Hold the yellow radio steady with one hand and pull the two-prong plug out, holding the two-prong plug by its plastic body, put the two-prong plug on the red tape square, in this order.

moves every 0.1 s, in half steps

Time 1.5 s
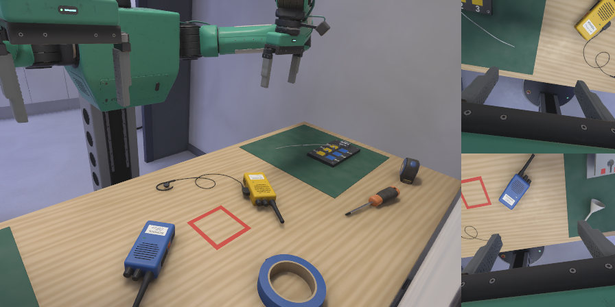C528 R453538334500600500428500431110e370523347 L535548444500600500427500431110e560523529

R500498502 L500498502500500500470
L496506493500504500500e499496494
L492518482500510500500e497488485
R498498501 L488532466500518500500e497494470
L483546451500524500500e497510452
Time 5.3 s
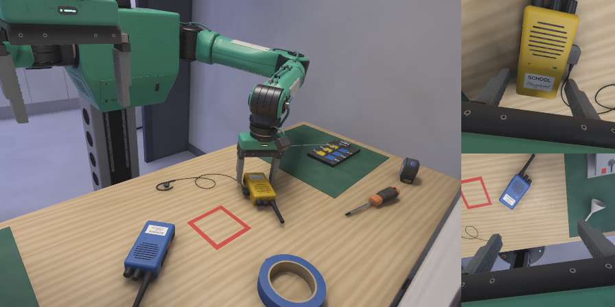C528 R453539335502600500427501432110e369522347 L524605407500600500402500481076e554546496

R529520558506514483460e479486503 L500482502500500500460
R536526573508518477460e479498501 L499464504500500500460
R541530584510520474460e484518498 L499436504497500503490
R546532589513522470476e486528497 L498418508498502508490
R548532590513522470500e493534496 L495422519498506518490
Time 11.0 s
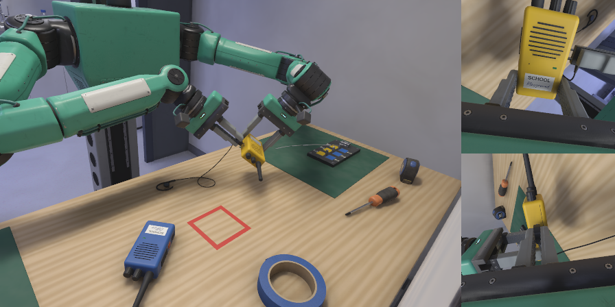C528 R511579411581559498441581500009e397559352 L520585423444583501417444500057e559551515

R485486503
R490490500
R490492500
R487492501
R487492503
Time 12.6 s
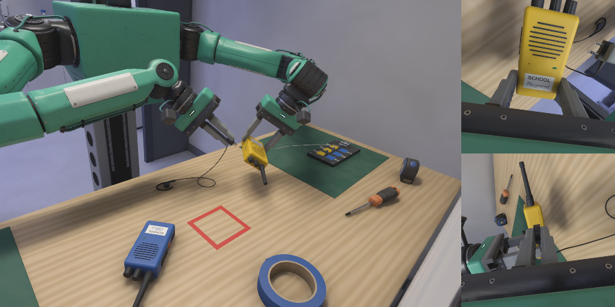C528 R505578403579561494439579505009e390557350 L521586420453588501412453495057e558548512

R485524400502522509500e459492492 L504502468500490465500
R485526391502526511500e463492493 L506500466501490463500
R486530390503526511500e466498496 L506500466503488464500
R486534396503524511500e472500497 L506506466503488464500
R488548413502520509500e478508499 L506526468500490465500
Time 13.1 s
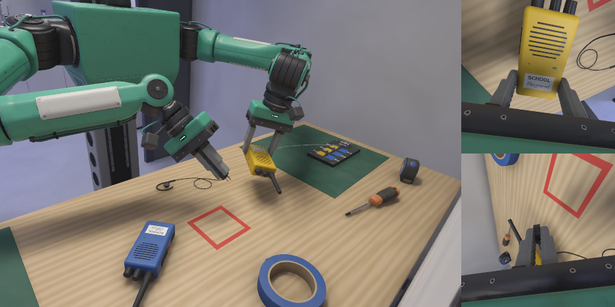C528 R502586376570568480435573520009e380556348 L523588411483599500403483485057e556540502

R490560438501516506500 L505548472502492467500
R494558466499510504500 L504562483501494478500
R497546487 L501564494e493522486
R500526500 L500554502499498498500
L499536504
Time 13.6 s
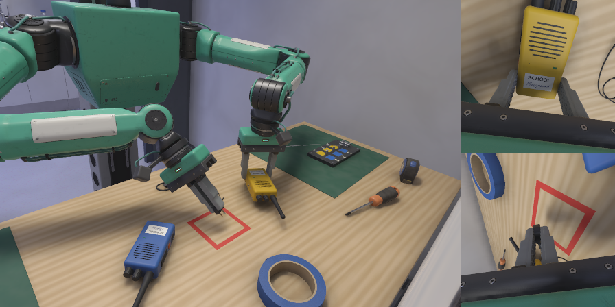C528 R501599366566571474434571526009e378560349 L524603407500600500402500480057e554544496

L500516502
R498498501
L498498501
hold
hold
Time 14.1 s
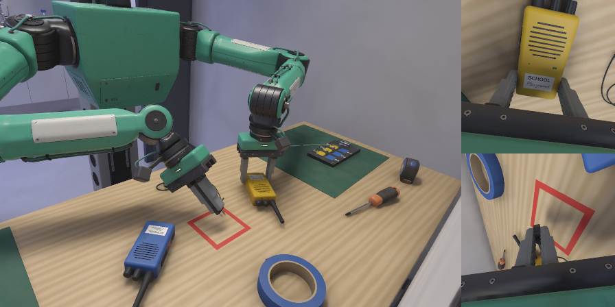C528 R501599366566571474434571526009e378560349 L524605407500600500402500480057e554545496

hold
hold
R501498504 L501498504
hold
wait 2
R500512498 L498500501500500500515
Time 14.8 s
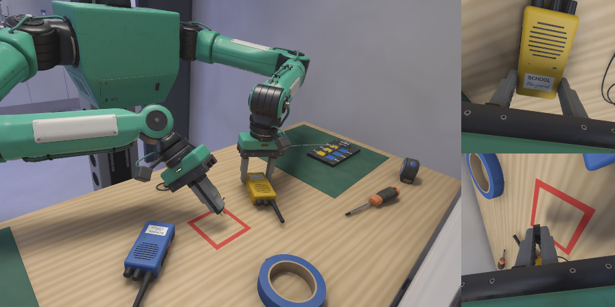C528 R501599367566571474434571526009e378560349 L524605407500600500402500480059e554545496

R501526496 L498496501
R503532497 L500480502
R503524497 L500458502
R500514500 L503432505
L506412510
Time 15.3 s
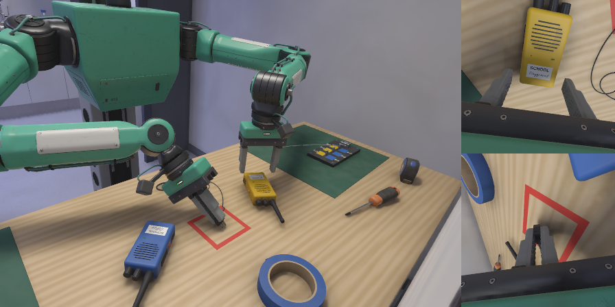C528 R502606365566571474434571526009e378564350 L524595408500600500402500480072e554542496

Re502502500 L517400525e509450523
L525400541e513450538
L533406551e515456549
L537420552
L530438544
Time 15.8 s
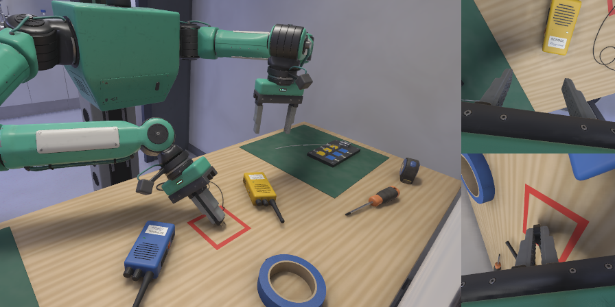C528 R502606366566571474434571525009e378564350 L532572419500600500402500480072e557530507

L521456532
L510476517
L502490507
hold
hold
R498498500500500500510
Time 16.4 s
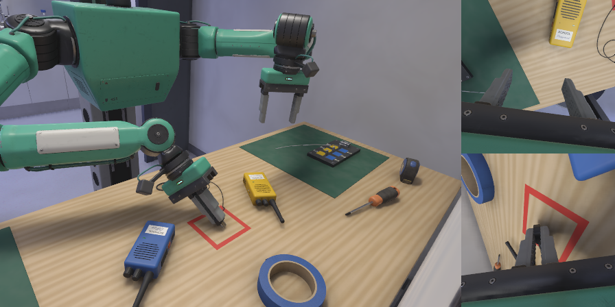C528 R502606365566571474434571526009e378564350 L534568422500600500402500480072e558528511

R498498501500500500509
hold
R500498502
R495498503
R488496505
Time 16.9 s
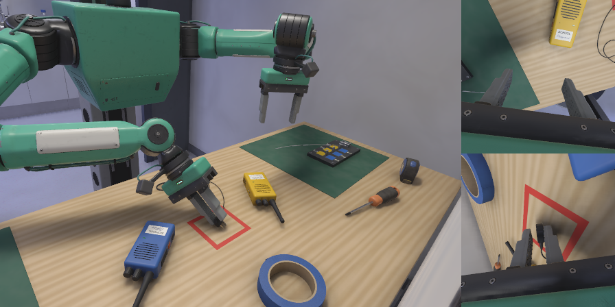C528 R502606366566571475434571526018e378564350 L534568422500600500402500480072e558528511

R482494508
R477494509
R470484511
R463466516
R455442518
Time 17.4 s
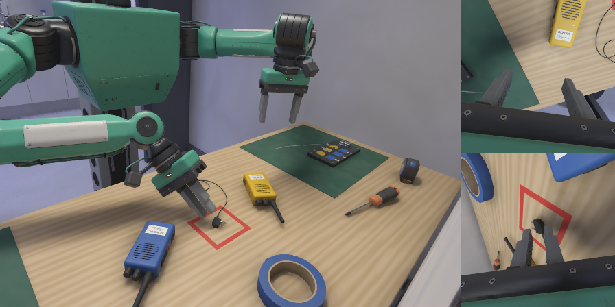C528 R495602368566571474434571526018e372562349 L534568422500600500402500480072e558528511

R448424520
R447416522
R449418523
R456430518e473458493
R468446515
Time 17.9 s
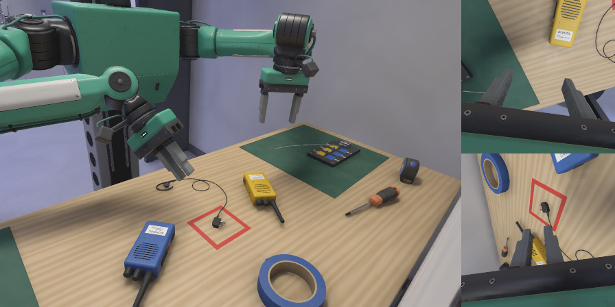C528 R482582373566570474434571526018e363552347 L534568422500600500402500480072e558528511

R479466509
R490484506
hold
hold
hold
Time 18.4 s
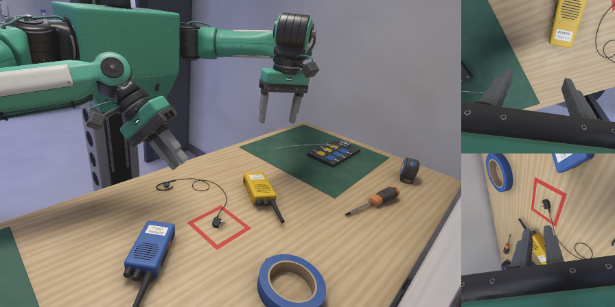C528 R480578374566571474434571526018e361550347 L534568422500600500402500480072e558528510

R500498502
hold
hold
hold
hold
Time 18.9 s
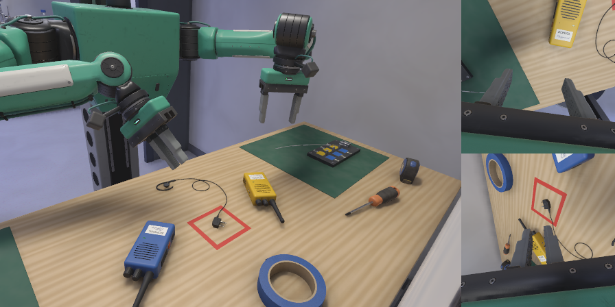C528 R480578374566571474434571526018e361550347 L534568422500600500402500480072e558528510

done
